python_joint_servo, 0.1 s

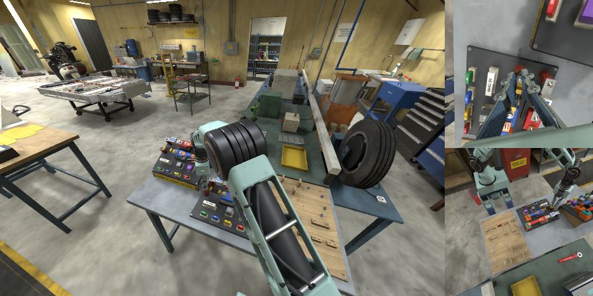R joints -53 48 -9 77 8 56 -77, 434 439 84, 0 0 -100, 87 49 0, 12. Torso joints 399. Base. Camera 1 168 691, 75 30 -59, 37 -93 0
arm.servo_j([-0.927, 0.835, -0.162, 1.337, 0.142, 0.982, -1.350])
arm.gripper.move(0.012)
torso.move(0.399)
base.move(0.000, 0.000, 0.000)

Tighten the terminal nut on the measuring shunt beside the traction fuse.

arm.servo_j([-0.971, 0.848, -0.239, 1.327, 0.213, 0.993, -1.011])
arm.gripper.move(0.000)
